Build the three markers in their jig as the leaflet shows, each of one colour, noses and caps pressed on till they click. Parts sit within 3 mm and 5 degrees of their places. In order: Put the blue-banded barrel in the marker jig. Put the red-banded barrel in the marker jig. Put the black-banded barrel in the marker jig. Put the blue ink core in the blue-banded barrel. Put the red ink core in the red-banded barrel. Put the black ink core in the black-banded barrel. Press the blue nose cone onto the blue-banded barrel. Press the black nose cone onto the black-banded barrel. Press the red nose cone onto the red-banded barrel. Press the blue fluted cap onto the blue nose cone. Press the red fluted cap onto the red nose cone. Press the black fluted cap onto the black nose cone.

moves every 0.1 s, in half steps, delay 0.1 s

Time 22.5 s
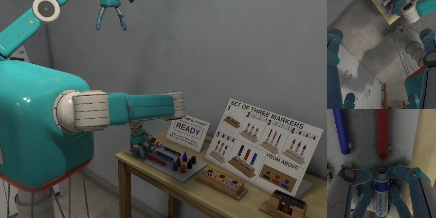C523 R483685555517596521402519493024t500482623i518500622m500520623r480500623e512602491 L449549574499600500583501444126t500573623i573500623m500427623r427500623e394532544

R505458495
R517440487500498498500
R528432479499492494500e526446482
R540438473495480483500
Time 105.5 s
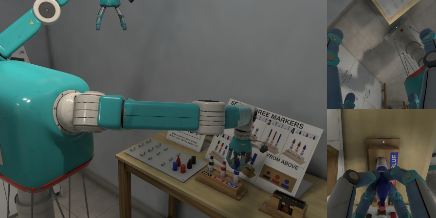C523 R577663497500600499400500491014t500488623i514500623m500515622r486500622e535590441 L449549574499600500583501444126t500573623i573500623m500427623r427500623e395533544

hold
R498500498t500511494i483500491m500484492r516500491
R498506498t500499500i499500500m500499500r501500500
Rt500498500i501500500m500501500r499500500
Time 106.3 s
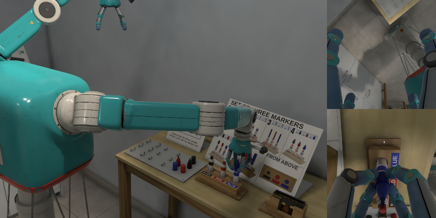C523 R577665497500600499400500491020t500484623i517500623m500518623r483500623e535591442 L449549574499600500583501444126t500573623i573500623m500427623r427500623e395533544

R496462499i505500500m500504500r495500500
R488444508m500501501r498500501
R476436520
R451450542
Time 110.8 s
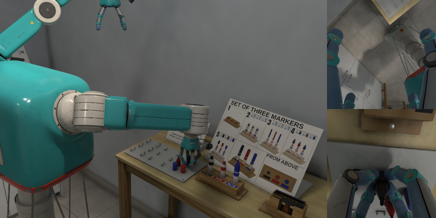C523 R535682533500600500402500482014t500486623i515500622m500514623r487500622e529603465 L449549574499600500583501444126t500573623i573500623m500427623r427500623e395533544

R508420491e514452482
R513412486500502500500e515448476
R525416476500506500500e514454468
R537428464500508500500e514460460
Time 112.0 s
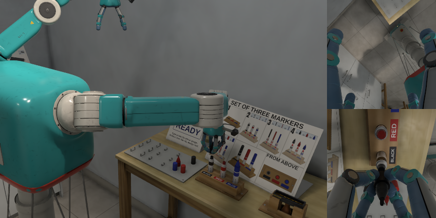C523 R555657515500600500400500492014t500486623i515500622m500514623r487500622e535587447 L449549574499600500583501444126t500573623i573500623m500427623r427500623e395533544

hold
hold
R498508500
R498518500500500498500
R498522500
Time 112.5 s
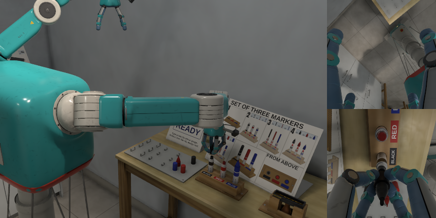C523 R555658515500600500400500492014t500486623i515500622m500514623r487500622e535588447 L449549574499600500583501444126t500573623i573500623m500427623r427500623e395533544

R498520500
R498516498
R498510498
R498508500
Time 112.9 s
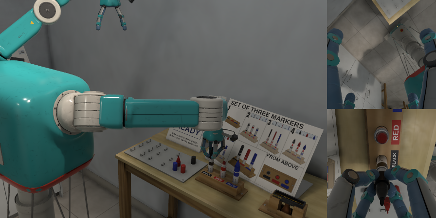C523 R555663515500600500400501492014t500486623i515500622m500514623r487500622e535590447 L449549574499600500583501444126t500573623i573500623m500427623r427500623e395533544

R500510500
R500512498
R498514498
R496516497t500519488i475500483m499472481r526500482
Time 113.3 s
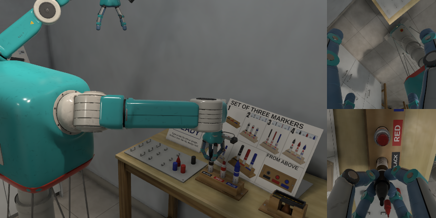C523 R555665515501600501400501492014t500486623i515500622m500514623r487500622e535591448 L449549574499600500583501444126t500573623i573500623m500427623r427500623e395533544

R498520498t500521486i472500481m499470478r528500480
R498520498m499470478
Rm499470479
R498506498i472500481
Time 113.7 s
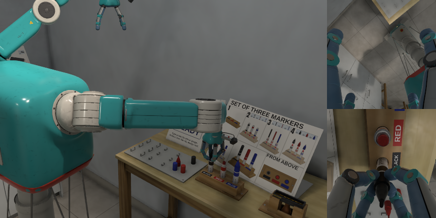C523 R555666515501600501400501492014t500487622i514500622m500514622r487500622e535592448 L449549573500600500583501444126t500573623i573500623m500427623r427500623e395533544

R498496498
R498488498e502488502
R498484498
R498484500
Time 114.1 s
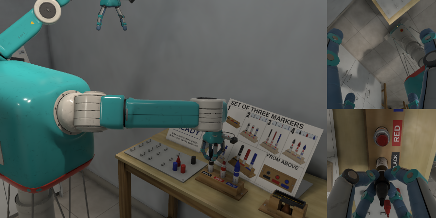C523 R555664515501600500400501492014t500487622i514500622m500514623r487500622e535591448 L450549574499600500583501444126t500573623i573500623m500427623r427500623e395533544

hold
hold
hold
hold
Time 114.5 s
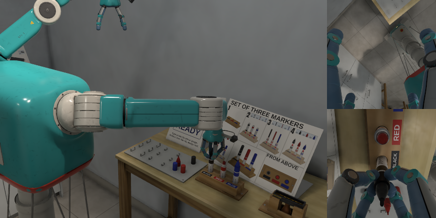C523 R555663515501600500400501492014t500487622i514500622m500514623r487500622e535590448 L449549574499600500583501444126t500573623i573500623m500427623r427500623e395533544

R498502498t500512494i483500491m500482490r517500491
R498506498t500501499i498500499m500498499r502500499
R498506498t500499500i501500500m500501500r499500500
R500502498t500498500i502500500m500502500r498500500
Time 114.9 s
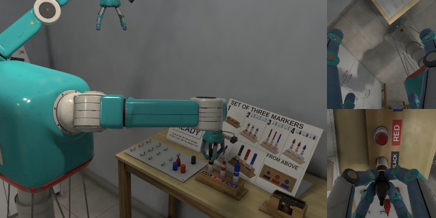C523 R555665515501600500400501492016t500485623i516500623m500515623r486500623e535590448 L449549574499600500583501444126t500573623i573500623m500427623r427500623e395533544

Rt500497499i503500499m500503499r497500499
R498496500t500494500i506500500m500506500r494500500
R498480500t500494500i506500500m500506500r493500500
R496460501i504500501
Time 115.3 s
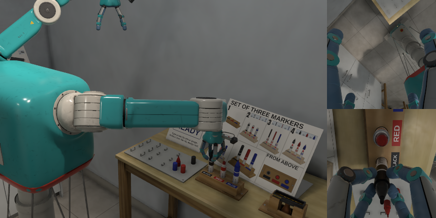C523 R555665515501600500400501492025t500481623i520500622m500519623r482500622e535590448 L449549574499600500583501444126t500573623i573500623m500427623r427500623e395533544

R486442508
R472436517
R447454535500508500500
R424484549498518500500
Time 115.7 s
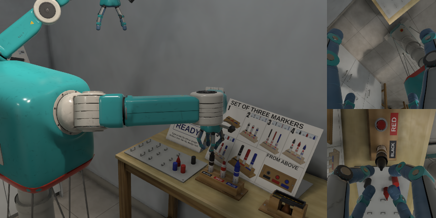C523 R551653518501600501400501493031t500477623i523500623m500522623r477500623e535586448 L449549573499600500583501444126t500573623i573500623m500427623r427500623e395533544

R414512555500524500500e490506551
R419528554500528500500
R424542549500528500500
R431554544500528502500
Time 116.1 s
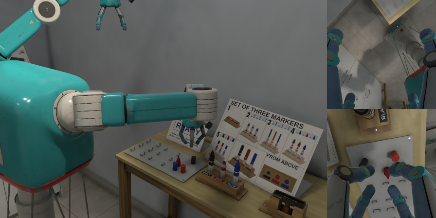C523 R533657530501600500401501511031t500477623i523500623m500522623r477500623e533587457 L449549574499600500583501444126t500573623i573500623m500427623r427500623e395532544

R449556533502522502500
R466552520502514500500
R482542509
R493530503500502500500
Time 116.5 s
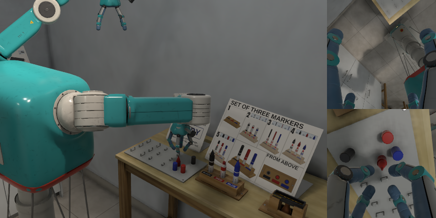C523 R523669536500600500403500525031t500477623i523500623m500522623r477500623e529594466 L449549574499600500583501444126t500573623i573500623m500427623r427500623e395532544

R498514500
hold
hold
hold
Rt500499500i508500500m500501500r491500500
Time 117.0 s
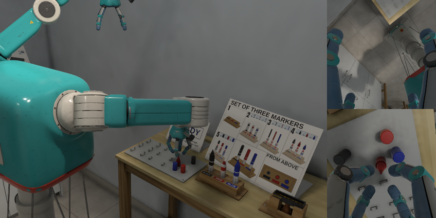C523 R523672537500600500403500526031t500477623i523500623m500522623r477500623e529597467 L449549574499600500583501444126t500573623i573500623m500427623r427500623e395532544

Ri513500503r487500503
Ri513500503r487500503
Ri513500502r487500502
Ri513500501r487500501
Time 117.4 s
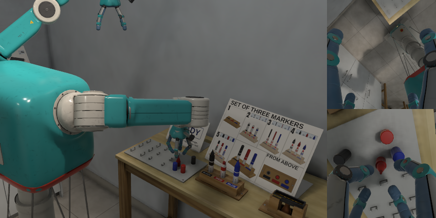C523 R523672537500600500403500526033t500477623i534500626m500523623r466500625e529597467 L449549574499600500583501444126t500573623i573500623m500427623r427500623e395532544

Ri513500500r487500500
Ri514500500r487500500
Ri514500499r486500499
Ri513500499r488500499
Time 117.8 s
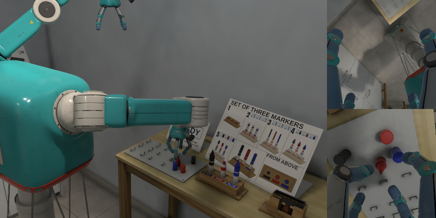C523 R523672537500600500403500526033t500477623i549500626m500523623r451500626e529597467 L449549574499600500583501444126t500573623i573500623m500427623r427500623e395532544

Ri510500499r490500499
Ri508500499r493500499
Ri506500499r494500499
R498500498i505500499r495500500
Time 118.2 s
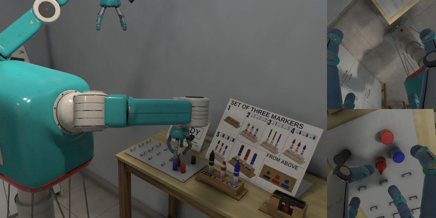C523 R523672537500600500403500526033t500477623i561500625m500523623r440500625e529597467 L449549574499600500583501444126t500573623i573500623m500427623r427500623e395532544

R500510498i505500499
R500522498i504500500r497500500
R500534498i503500500r496500499
R500540498i503500500r496500499e495518507
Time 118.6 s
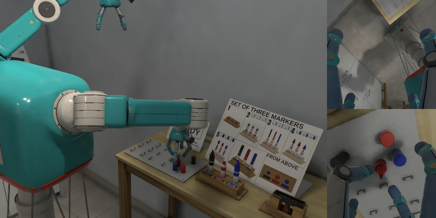C523 R523676536500600500403500526033t500477623i566500624m500523623r435500625e528599468 L449549574499600500583501444126t500573623i573500623m500427623r427500623e395532544

R498538498i504500499r496500499
R498528500i504500499r497500500
R498520500i504500499r497500500
R498512500r497500499
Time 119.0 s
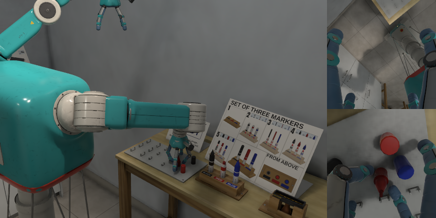C523 R523684536500600500403500526033t500477623i570500624m500523623r430500624e527603469 L449549574499600500583501444126t500573623i573500623m500427623r427500623e395533544

R500506498r497500499
hold
Rr499500500
hold
Rt500507500m500494500
Rt500508500
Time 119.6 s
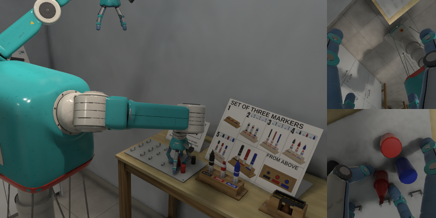C523 R523686536500600500403500526033t500477623i573500623m500523623r427500623e526604469 L449549574499600500583501444126t500573623i573500623m500427623r427500623e395533544

Rm500494500
Rm500495500
hold
hold
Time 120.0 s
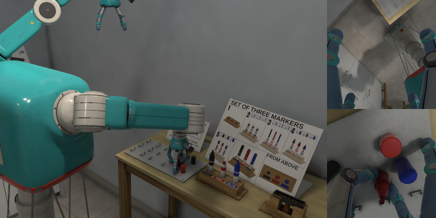C523 R523686536500600500403500526020t500484623i573500623m500517623r427500623e526604469 L449549574499600500583501444126t500573623i573500623m500427623r427500623e395533544

Rt500501500m500497499
Rt500502500m500496499
Rt500503500m500495498
Rt500504500m500495498
Rm500495498
Rt500504499m500494498
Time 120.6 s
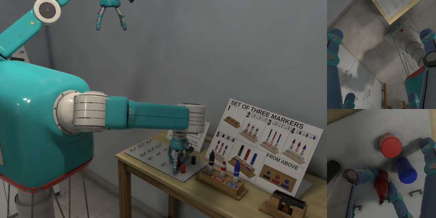C523 R523686536500600500403500526017t500485624i573500623m500515623r427500623e526604469 L449549574499600500583501444126t500573623i573500623m500427623r427500623e395533544

Rt500504498
R498496498t500503499i495500500m500499500r504500500
R498482498i488500500r512500500
R498464500t500502499i488500500
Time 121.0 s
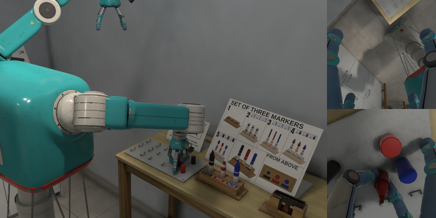C523 R523686536500600500403500526017t500485624i572500623m500516624r428500623e526604469 L449549574499600500583501444126t500573623i573500623m500427623r427500623e395533544

R500444500i489500500r511500500
R500428498i489500500m500498499r511500500
R505412495i489500500r511500500
R510400492i489500500r511500500e514444480
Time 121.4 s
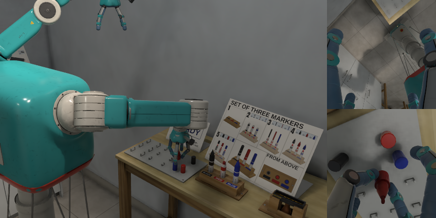C523 R523675536500600500403500526018t500486624i557500623m500517624r442500624e529598467 L449549574499600500583501444126t500573623i573500623m500427623r427500623e395533544

R519398483500498500500i489500500r511500500e515442474
R531404475500494500500i489500500r511500500e515448466
R546422464500488500500i488500500r512500500e514460460
R559438456500480500500i488500500r512500500e513468454
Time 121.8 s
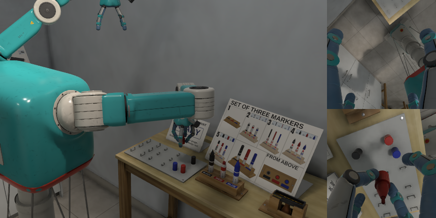C523 R528654533500600500403500524018t500486624i544500623m500517624r455500624e532586461 L449549574499600500583501444126t500573623i573500623m500427623r427500623e395533544

R568456450500476500500i488500500r512500500
R574474445500476500500i487500500r513500500
R574492443498478500500i487500500r513500500
R576504441498480500500i487500500r513500500
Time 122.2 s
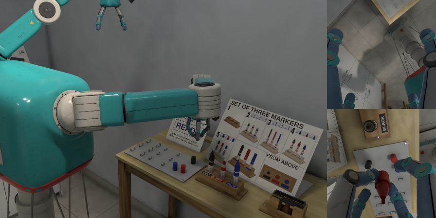C523 R542644523500600501400500507018t500486624i531500624m500517624r469500624e534581451 L449549574499600500583501444126t500573623i573500623m500427623r427500623e395533544

R576520443500482500500i487500499r514500499
R571532446500484500500t500506497i494500497m500491496r506500497
R557540456500490500500t500514492i486500491m500479488r514500491
R541540467500496500500t500520488i480500486m500471481r520500486e502512490
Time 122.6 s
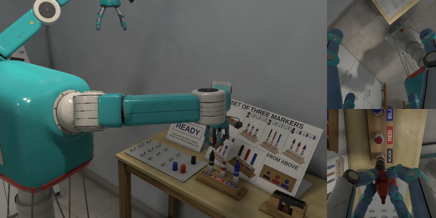C523 R559649511500600500400500494017t500486624i517500623m500517624r483500623e535583443 L449549574499600500583501444126t500573623i573500623m500427623r427500623e395533544

R524532480t500518489i483500490m500473483r516500490
R514520488t500521487i482500489m500470480r518500489
R505510493t500521486i481500488m500469478r518500488
Rr519500488
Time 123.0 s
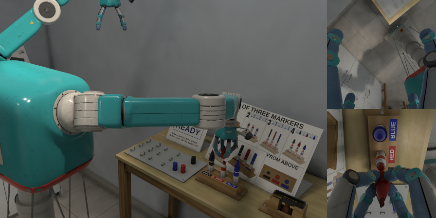C523 R565656506500600500400500492014t500488623i514500620m500515623r486500619e535586442 L449549574499600500583501444126t500573623i573500623m500427623r427500623e395533544

R498498500
hold
hold
hold
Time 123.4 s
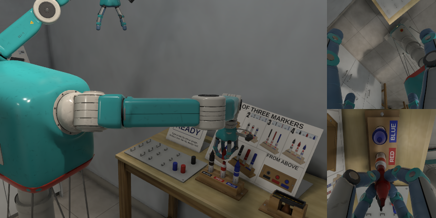C523 R566657506500600500400500492014t500488622i514500620m500515623r486500619e535586442 L449549574499600500583501444126t500573623i573500623m500427623r427500623e395533544

R502506498502500502500
R504516499503500505500
R504522501
R500520500
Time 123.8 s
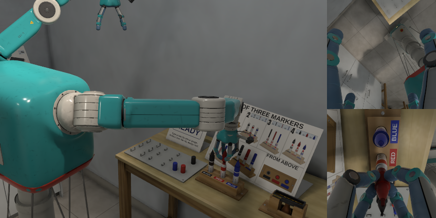C523 R566660506498600501400498492014t500488622i514500620m500515623r486500619e535588442 L449549574499600500583501444126t500573623i573500623m500427623r427500623e395533544

R498514498
R498510498
R498510498t500522486i481500489m500468477r518500489
R500510500
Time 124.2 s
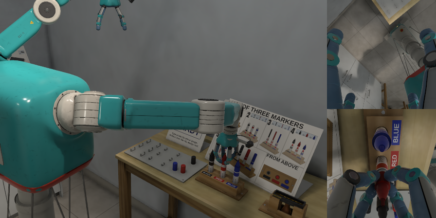C523 R566663506498600501400498492014t500488622i514500620m500515623r486500619e535590443 L449549574499600500583501444126t500573623i573500623m500427623r427500623e395533544

R500512500
R498512498
R499516496
R499520496
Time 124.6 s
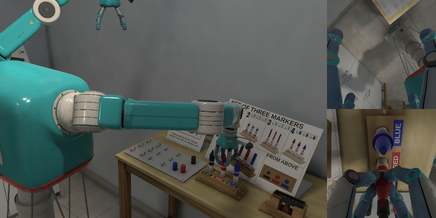C523 R567665506498600502400498492014t500488622i514500620m500515623r486500619e535591443 L449549573500600500583501444126t500573623i573500623m500427623r427500623e395533544

hold
R498516498i480500487m500469479r519500488
R498506498
R498496498
R498488498
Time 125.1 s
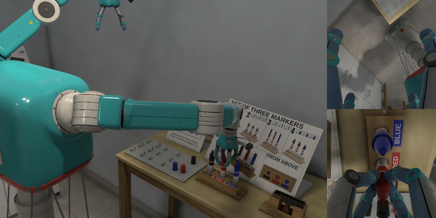C523 R566665506498600502400498492014t500488622i514500620m500515623r486500619e535591443 L449549573500600500583501444126t500573623i573500623m500427623r427500623e395533544

R498482498
hold
hold
R500496500
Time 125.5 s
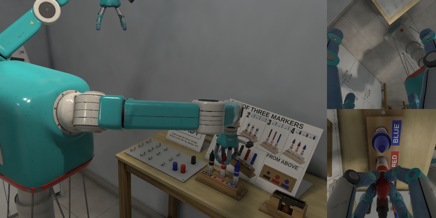C523 R566663506498600501400498492014t500488623i514500620m500515623r486500619e535590443 L449549574499600500583501444126t500573623i573500623m500427623r427500623e395533544

hold
Rt500516490i485500491m500475485r515500491
R498502498t500506497i494500497m500491496r505500497
R498506498t500499500i501500500m500501500r499500500
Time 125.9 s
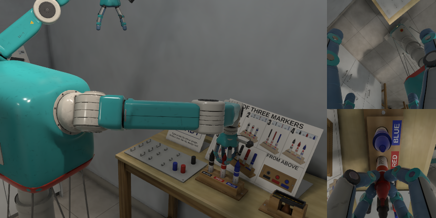C523 R567663506498600501400498492014t500488623i514500620m500515623r486500619e535590443 L449549574499600500583501444126t500573623i573500623m500427623r427500623e395533544

R498506498t500498500i502500500m500502500r498500500
Rt500497500i503500500m500503500r497500500
Rt500496500i503500500m500503500r496500500
R500494500t500492500i507500502m500506500r493500502
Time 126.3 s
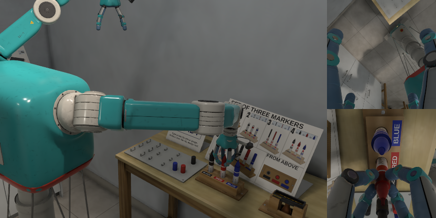C523 R566665506498600501400498492019t500485623i517500620m500518623r484500620e535591443 L449549574499600500583501444126t500573623i573500623m500427623r427500623e395533544

R500480500m500504500r494500503
R498462500i503500502r497500503
R492440500
R480426506i500500501e500460492
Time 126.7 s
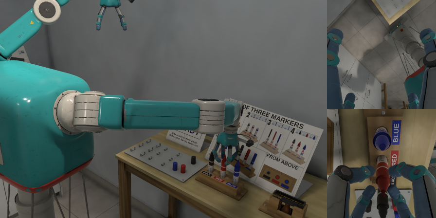C523 R567661506498600501400498492031t500478623i523500622m500522623r477500622e535589442 L449549574499600500583501444126t500573623i573500623m500427623r427500623e395533544

R451436523500498500500
R417458539500494500500
R402488547500490500500
R397514548500490500500r499500500
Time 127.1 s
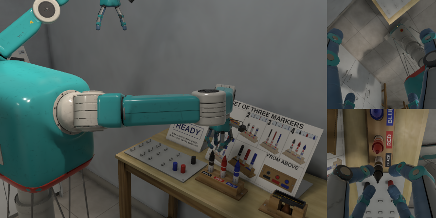C523 R556648511498600501401498490032t500477623i523500623m500522623r478500623e535582442 L449549574499600500583501444126t500573623i573500623m500427623r427500623e395532544

R399530548498488498500e497512540
R402540545498488498500e495518548
R406550543500488500500e492528551
R415560539500488500500
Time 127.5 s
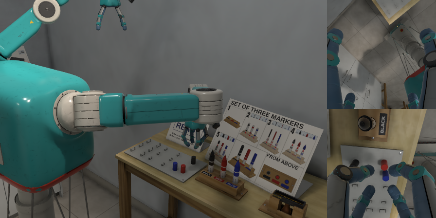C523 R534654521500600500402500481032t500477623i523500623m500522623r477500623e534585450 L449549574499600500583501444126t500573623i573500623m500427623r427500623e395532544

R438560527500490498500
R460556517
R480544508
R492532500
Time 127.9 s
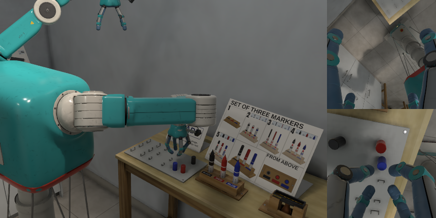C523 R520668528500600500403500474032t500477623i523500623m500522623r477500623e532593459 L449549574499600500583501444126t500573623i573500623m500427623r427500623e395533544

R498516498
hold
R498496498500498500500
hold
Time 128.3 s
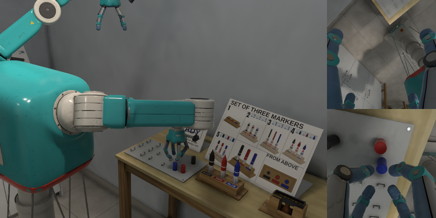C523 R519672528500600500403500475032t500477623i523500623m500522623r477500623e531596460 L449549574499600500583501444126t500573623i573500623m500427623r427500623e395533544

hold
R500514500
R500532500
R498540498
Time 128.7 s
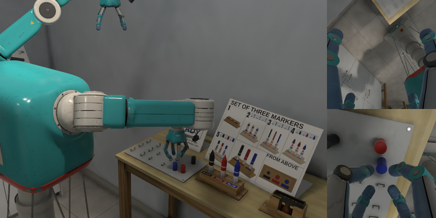C523 R519674528500600500404500474032t500477623i523500623m500522623r477500623e531596460 L449549574499600500583501444126t500573623i573500623m500427623r427500623e395533544

R498538500
R498530500
R500520498
R498508498
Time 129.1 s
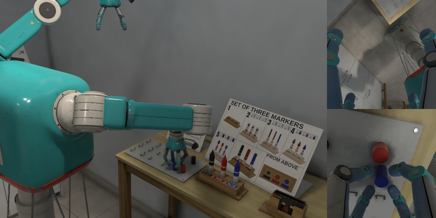C523 R519682528500600500403500474032t500477623i523500623m500522623r477500623e530601462 L449549574499600500583501444126t500573623i573500623m500427623r427500623e395533544

R498502498
hold
hold
Rt500504500i496500500m500495500r504500500
Rm500494500
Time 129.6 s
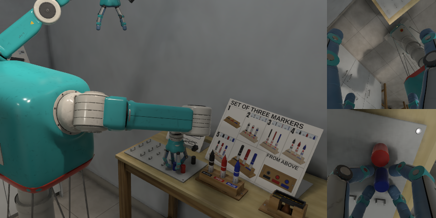C523 R519684528500600500403500474032t500477623i523500623m500522623r477500623e530602462 L449549574499600500583501444126t500573623i573500623m500427623r427500623e395533544

Rt500505500i495500500r505500500
Rt500505500i495500500m500494499r505500500
Rt500504500i495500500m500494499r505500500
Rt500505500i495500500m500494500r505500500
